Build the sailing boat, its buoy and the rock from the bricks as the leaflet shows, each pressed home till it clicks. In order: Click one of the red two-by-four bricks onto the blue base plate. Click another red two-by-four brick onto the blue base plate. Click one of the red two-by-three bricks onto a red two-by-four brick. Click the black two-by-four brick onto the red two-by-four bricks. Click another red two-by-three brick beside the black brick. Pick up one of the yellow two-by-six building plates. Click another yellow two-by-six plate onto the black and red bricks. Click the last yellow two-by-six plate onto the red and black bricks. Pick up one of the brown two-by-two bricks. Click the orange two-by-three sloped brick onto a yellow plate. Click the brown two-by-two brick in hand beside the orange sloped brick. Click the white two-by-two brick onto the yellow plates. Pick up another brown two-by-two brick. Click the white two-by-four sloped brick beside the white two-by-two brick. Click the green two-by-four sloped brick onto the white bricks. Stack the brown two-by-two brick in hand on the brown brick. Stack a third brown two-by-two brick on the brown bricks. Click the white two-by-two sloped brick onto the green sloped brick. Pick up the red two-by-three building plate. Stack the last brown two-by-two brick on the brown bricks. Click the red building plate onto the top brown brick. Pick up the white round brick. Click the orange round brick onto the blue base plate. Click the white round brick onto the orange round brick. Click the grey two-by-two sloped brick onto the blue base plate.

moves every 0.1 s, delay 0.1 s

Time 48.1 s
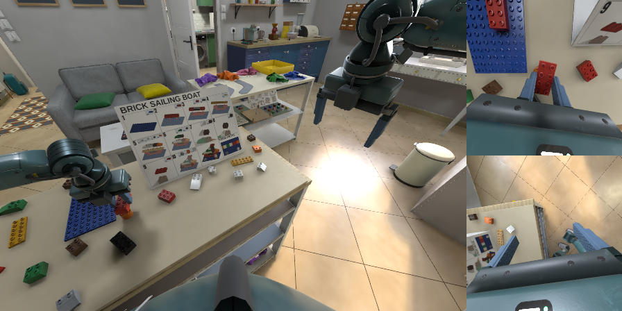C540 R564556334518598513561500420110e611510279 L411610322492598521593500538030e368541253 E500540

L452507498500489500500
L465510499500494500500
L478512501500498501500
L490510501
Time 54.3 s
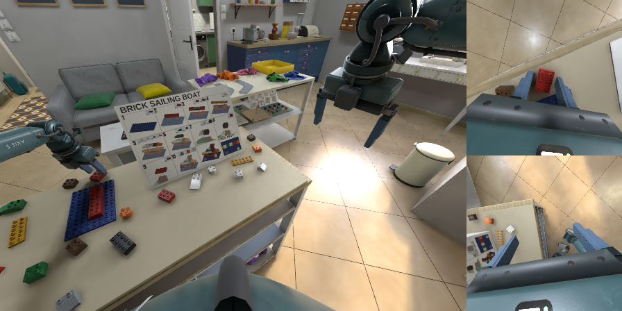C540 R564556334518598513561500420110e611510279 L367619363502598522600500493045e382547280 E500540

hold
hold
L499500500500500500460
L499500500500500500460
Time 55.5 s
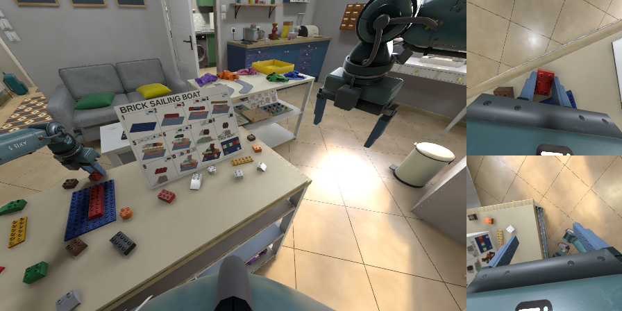C540 R564556334518598513561500420110e611510279 L367618363501598522600500493030e381547280 E500540

L511472491500496500500
L517468485500494500500
L523467480499493499500e487480477
L525467479499492499500e488484477
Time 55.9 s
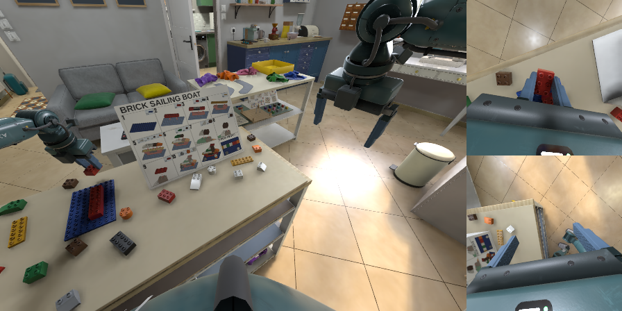C540 R564556334518598513561500420110e611510279 L373606358500597523600500500030e377542274 E500540

L525468479499492500500e490490479
L523471480499492500500e493491484
L521474483499493500500
L515480488
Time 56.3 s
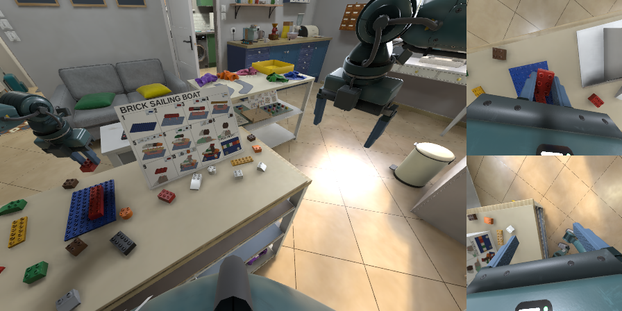C540 R564556334518598513561500420110e611510279 L384593350497598522599500512030e372536265 E500540

L509488492500499499500
L504496496500499499500
hold
L500500501
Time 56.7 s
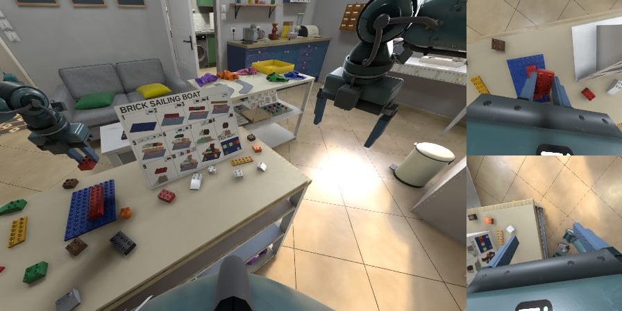C540 R564556334518598513561500420110e611510279 L387588347497598522599500515030e371535262 E500540

hold
B500500501
B500500509
B500500524
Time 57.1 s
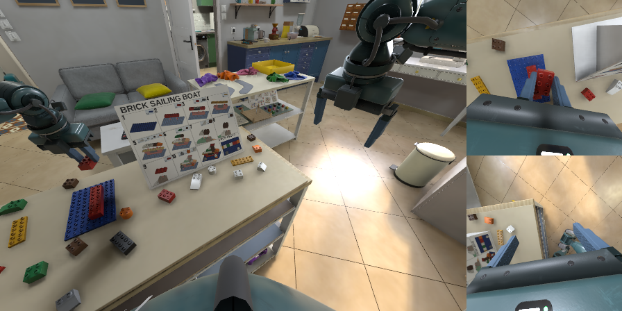C540 R564556334518598513561500420110e611510278 L387588347497598522599500515030e371535262 E500540

B500500540
B500501554
B500501562
B500500566
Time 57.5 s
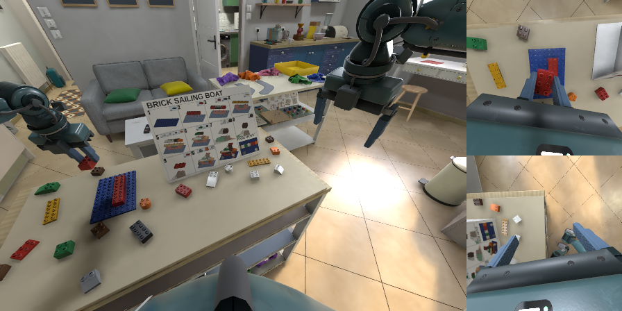C540 R564556334518598513561500420110e613510276 L387588347497598522599500515030e372535265 E500540

B501500564
B501500558
B500500547
B500500533
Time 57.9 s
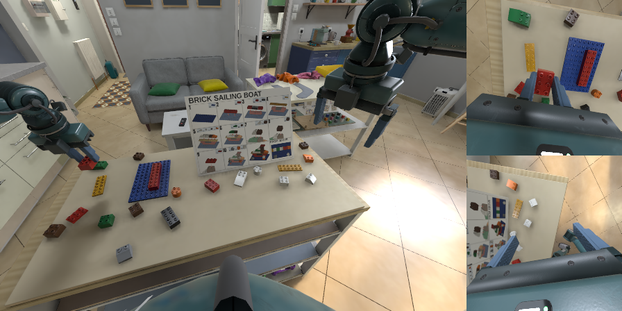C540 R564556334518598513561500420110e612510276 L387589347497598522599500515030e372535264 E500540

B500500516
hold
hold
hold
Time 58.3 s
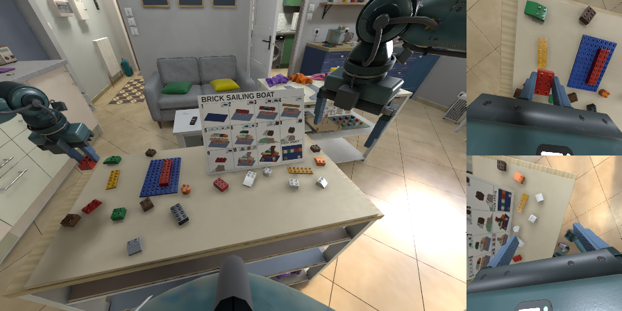C540 R564556334518598513560500420110e611510279 L387588347497598522599500515030e371535262 E500540

hold
L507503501
L517506502
L530511503
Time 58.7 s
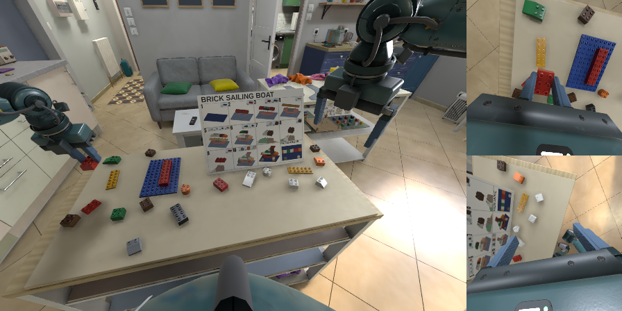C540 R564556334518598513561500420110e611510279 L389589347497598522599500515030e371535262 E500540

L540515504
L545516505500499500500
L547517505
L547517505e516497526
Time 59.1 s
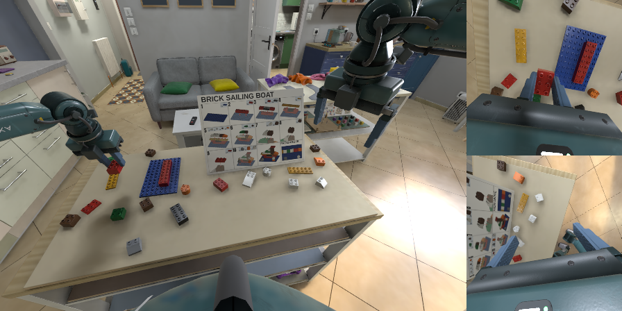C540 R564556334518598513561500420110e611510279 L409597350496598522599500516030e376535272 E500540

L547518505e518499527
L545518505e519501526
L542519504500499500500e520503525
L532518503
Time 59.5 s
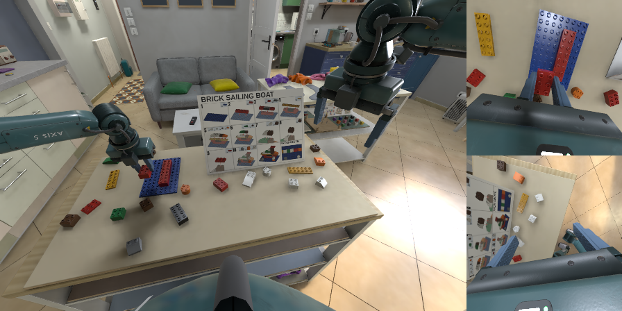C540 R564556334518598513561500420110e611510279 L429604352496598522599500517030e385535284 E500540

L520517503
L509513502
L503508500
hold
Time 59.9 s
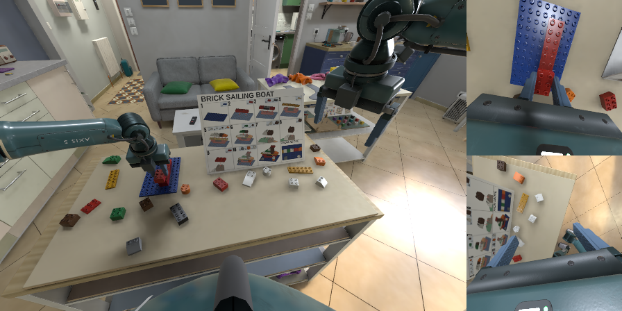C540 R564555334518598513561500420110e611509278 L435610353496598522599500517030e388537287 E500540

hold
L499500500
hold
hold
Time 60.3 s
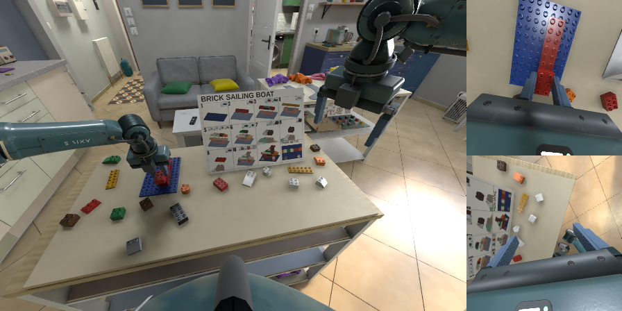C540 R564555334518598513561500420110e611509279 L435610353496598522599500517030e388537287 E500540

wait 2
L501504501
L501508502
L500509501
L500507500
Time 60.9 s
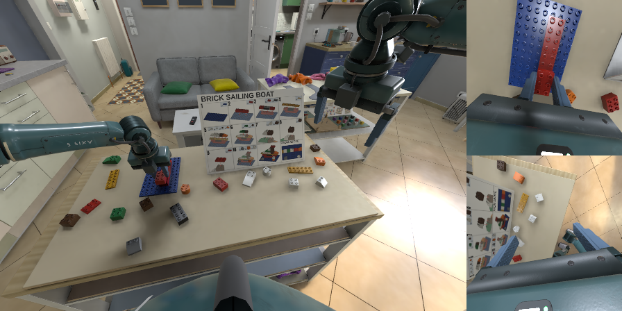C540 R564555334518598513561500420110e611510279 L435612353496598522599500517030e388538288 E500540

hold
hold
hold
L500508500
L500512501
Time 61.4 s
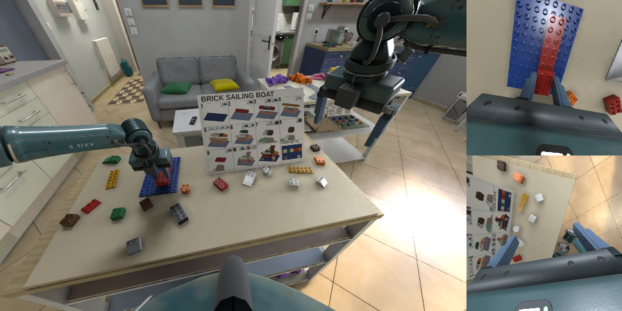C540 R564555334518598513561500420110e611510279 L435613353496597522599500517030e388538288 E500540

L500511501
hold
hold
L499505500
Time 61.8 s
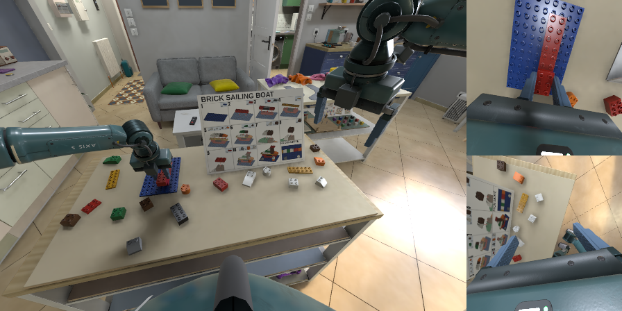C540 R564555334518598513561500420110e611510279 L435614354496597522599500517030e389539289 E500540

L500501499500500500510
L500500499
hold
hold
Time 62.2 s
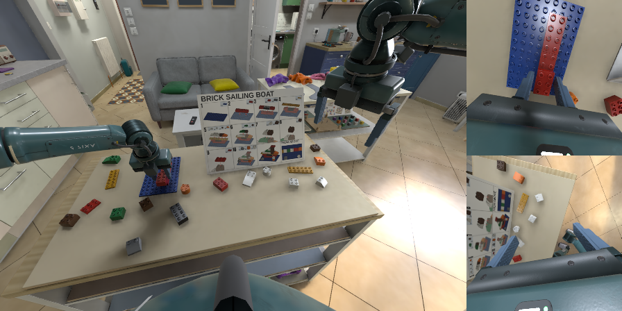C540 R564555334518598513561500420110e611509279 L435614353496597522599500517040e389539288 E500540

L500498500
L500491500
L500482499499500500500
L503475494497495500500
